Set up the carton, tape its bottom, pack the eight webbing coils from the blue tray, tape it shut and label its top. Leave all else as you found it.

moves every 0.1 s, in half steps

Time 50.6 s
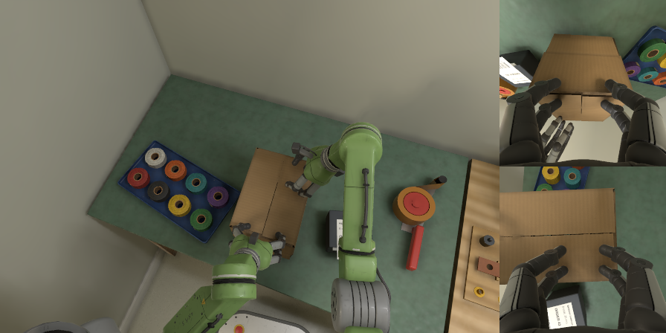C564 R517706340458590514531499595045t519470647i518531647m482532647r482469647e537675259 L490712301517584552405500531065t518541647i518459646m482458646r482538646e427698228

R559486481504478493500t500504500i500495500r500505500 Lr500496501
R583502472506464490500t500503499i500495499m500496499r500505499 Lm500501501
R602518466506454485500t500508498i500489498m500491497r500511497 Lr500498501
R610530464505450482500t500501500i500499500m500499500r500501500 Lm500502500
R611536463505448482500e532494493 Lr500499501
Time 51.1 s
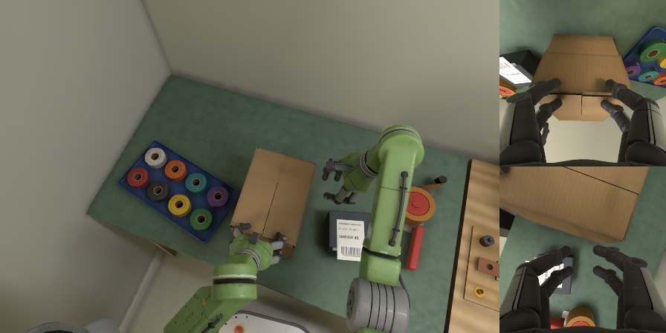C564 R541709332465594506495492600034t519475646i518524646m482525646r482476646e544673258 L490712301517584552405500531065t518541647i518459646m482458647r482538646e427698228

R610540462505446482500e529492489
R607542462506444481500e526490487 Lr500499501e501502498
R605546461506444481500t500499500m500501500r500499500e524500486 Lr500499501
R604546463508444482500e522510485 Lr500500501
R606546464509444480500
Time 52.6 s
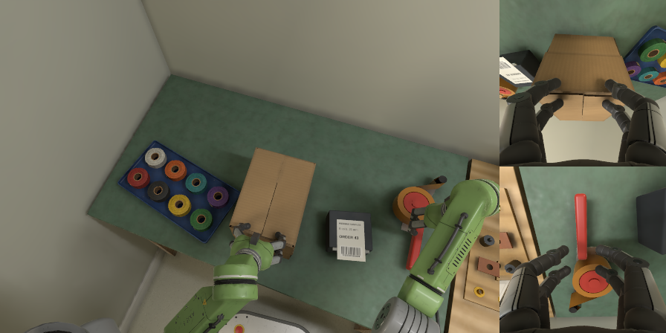C564 R603734309500600500407500538039t519472646i518527646m482528647r482472647e559686248 L490712301517584552405500531065t518541647i518459646m482461647r482541647e427698228

Lr500501501
Lm500497500
hold
R497502505
hold
Lm500496501
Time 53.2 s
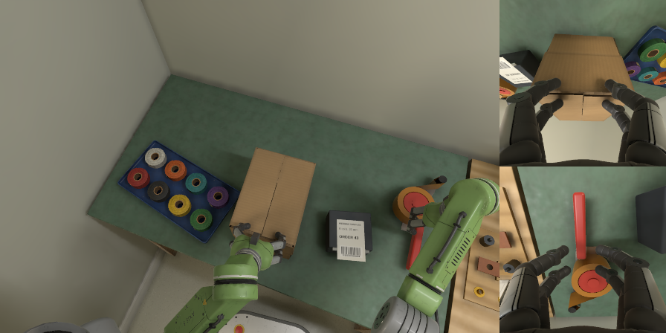C564 R603735310500600500407500538039t519472646i518527646m482528647r482472647e559686248 L490712301517584552405500531065t518541647i518459646m482460646r482540647e427698228

Lr500502501
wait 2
R501510503 Lm500495501
R501526503
R501548503
R503566502 Lr500503501
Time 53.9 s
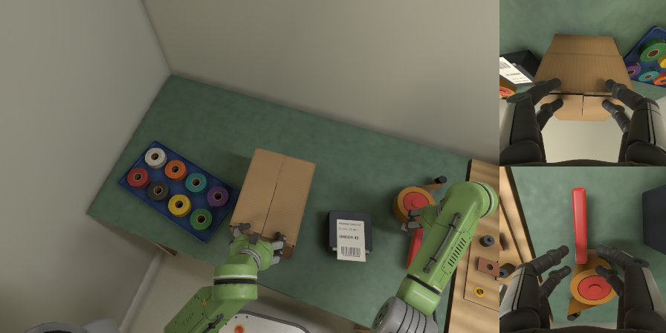C564 R603742310500600500407500538039t519472646i518527646m482528647r482472647e559687248 L490712301517584552405500531065t518541647i518459646m482460647r482540647e427698228

R503568502
R502556501 Lm500494501
R499538502 Lm500494500
R499524502
R499512502 Lm500493500
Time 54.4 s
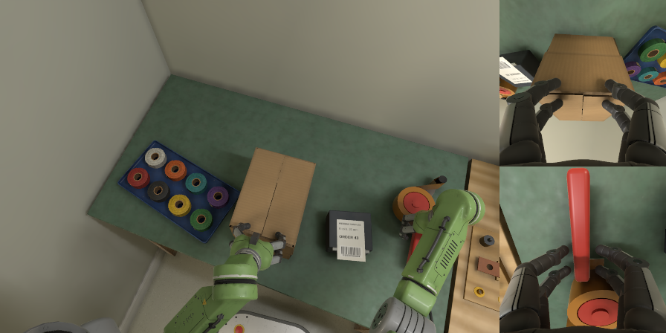C564 R604753310500600500407500538039t519472646i518527646m482528647r482472647e559690248 L490712301517584552405500531065t518541647i518459646m482460646r482540646e427698228

hold
Lr500504501
Lm500494501
Rt500501500i500499500m500498500r500502500
Rt500505500i500495500m500495500r500506500
Lr500504501
Rt500505500i500495500m500495500r500506500
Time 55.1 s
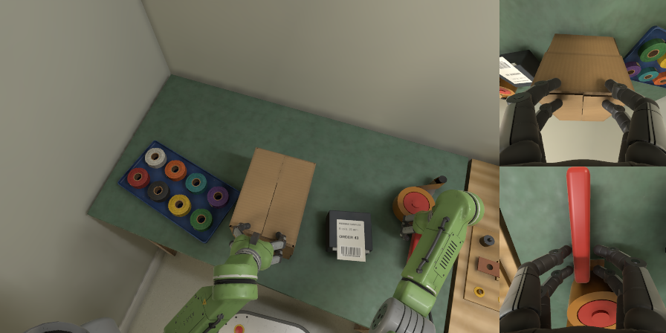C564 R604753310500600500407500538031t519476646i518523646m482524647r482477647e559690248 L490712301517584552405500531065t518541647i518459646m482459646r482540646e427698228

Rt500505500i500495500m500495500r500506500
Rt500505500i500495500m500495500r500506500 Lr500505501
Rt500505500i500495500m500495500r500506500
Rt500505500i500495500m500495500r500501500
Rt500505500i500495500m500495500
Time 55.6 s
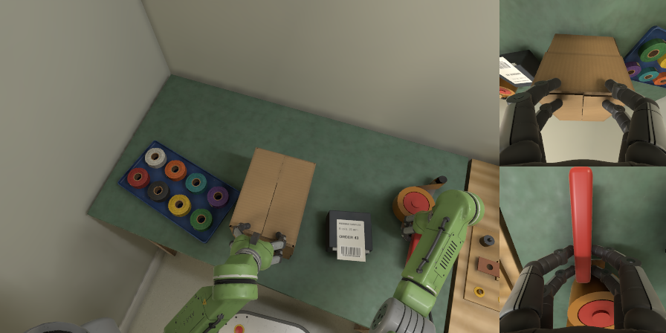C564 R604753310500600500407500538020t519482647i518518647m482518647r482482647e559690248 L490712301517584552405500531065t518541647i518459646m482459646r482541646e427698228

Rt500503499i500495498m500495498r500507498
Rt500513494i500480491m500480491r500523490
Rt500523488i500467482m500467482r500536481
Rt500527485i500462477m500462477r500540475
Ri500463478m500463478r500539476
Rt500525487r500538477 Lm500493501
Lr500505502
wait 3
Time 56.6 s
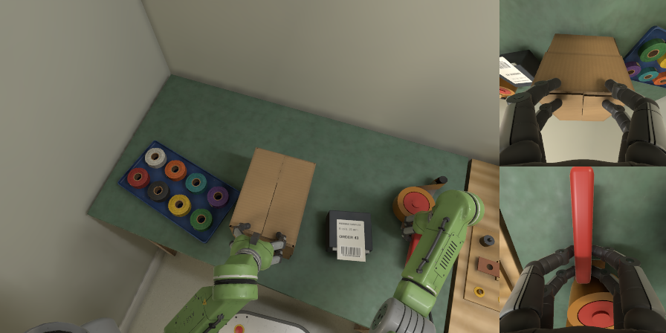C564 R604753310500600500407500538015t519485646i518516646m482516646r482485646e559690248 L490712301517584552405500531065t518541647i518459646m482458647r482541647e427698228

R499486502 Lr500506501
R496470502
R489446507500502504500
R478426518498506511500
R457412535495514520500
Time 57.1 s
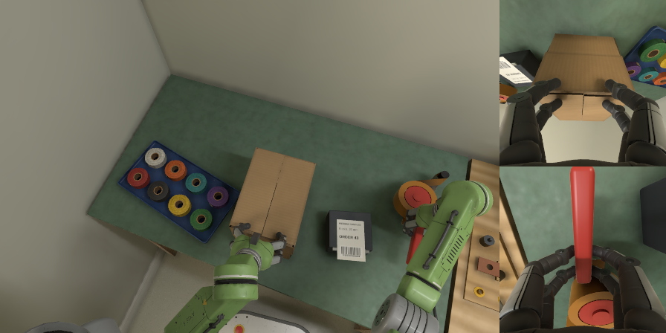C564 R601742312495600498409496541015t519485645i518517646m482516646r482485646e559687250 L491712301517584552405500531065t518541647i518459646m482459647r482541647e427698228

R435414548491520532500 Lm500494501
R422416559489524540500
R416420562488526544500e522420561
R415418564488526544500e520416558 Lm500495500e499502497
R413420563488528544500
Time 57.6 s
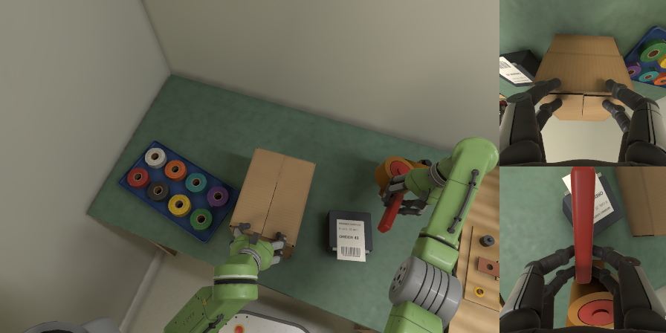C564 R579721327459591492426472561015t519485645i518517646m482516646r482485646e565667265 L490712301517584552405500531065t518541647i518459646m482459647r482541647e427697228

R413420563487528546500
R414420561487528546500e513430546
R414416561487528546500e509450540
R412418558487528548500e503472532
R412416558487530548500e497488526 Le498496496
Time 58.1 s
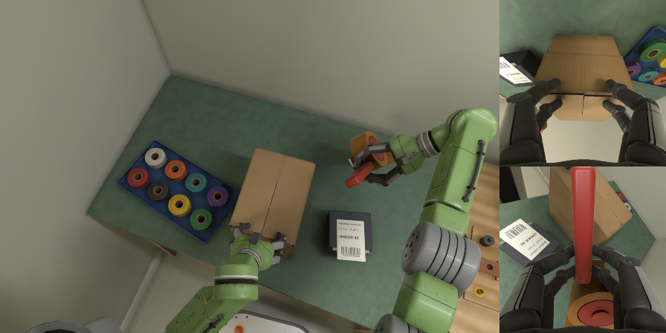C564 R556700343425566496459458581015t519485645i518517646m482516646r482485646e567651277 L490712301517584552405500531065t518541647i518459646m482459646r482541646e427699229

R413416556487530548500e490498517
R412416553487530548500e483506509
R408420551487528548500e477514503
R408416551485528547500e471520497
R409416549485530547500e464530491
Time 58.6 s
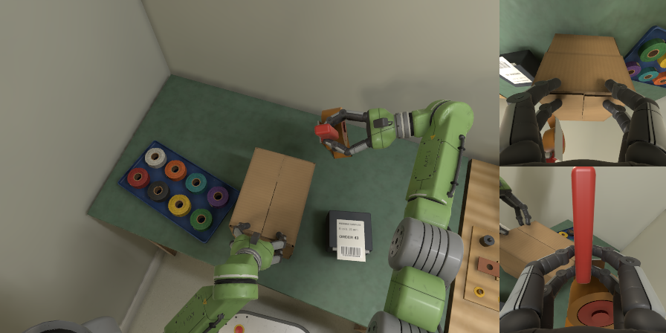C564 R532678357406531511499463593015t519485645i518517646m482516646r482484646e562652279 L490712301517584552405500531065t518541647i518459646m482459646r482542646e427697228

R409416547485530547500e459536483
R411422543486528545500e455536479 Lm500496501r500504501e499500497
R422448536487524539500
R440480528489520531500
R461522517492512518500
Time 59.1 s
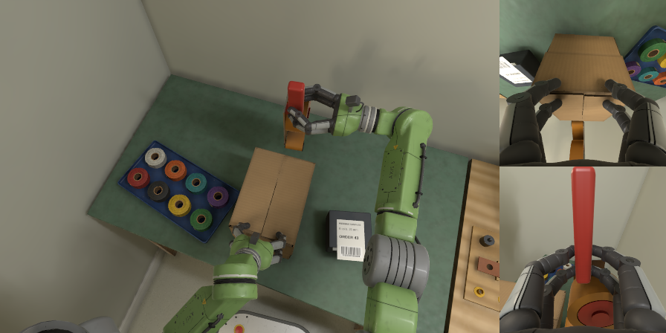C564 R512665367404502529528479594015t519485645i518517646m482516646r482485646e552661275 L490712301517584552405500531065t518541647i518459646m482458647r482541646e427697228

R480550507495506509500
R490552501495502504500
R496536500
R497516501
hold
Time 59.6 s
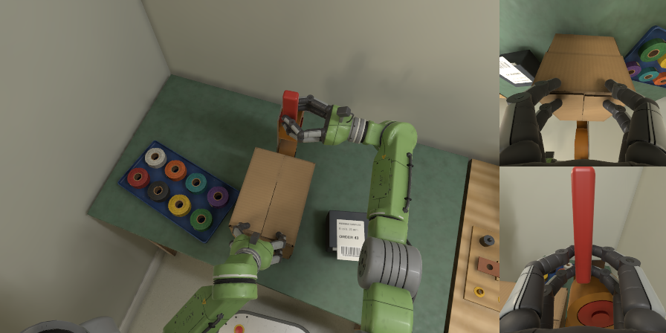C564 R510675367405500530530483594015t519485645i518517646m482516646r482485646e550665275 L490712301517584552405500531065t518541647i518459646m482459647r482542646e426697228

hold
Lr500503501
hold
Lm500497501
R501496498
Lr500503502
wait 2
R497502494495500501500
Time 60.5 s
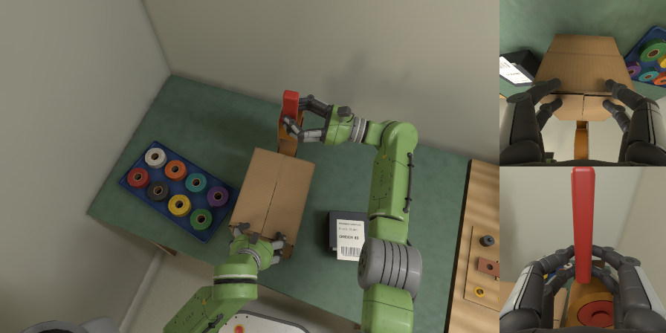C564 R511674367405500530530483594015t519485645i518517646m482516646r482485646e550665275 L490712301517584552405500531065t518541647i518459646m482459647r482542647e426697228

R494504487488502505500 Lr500502501
R488506481480502507500
R487502479477502508500
R488486481483500506500m500461477r500534480
R492468486 Lm500497500
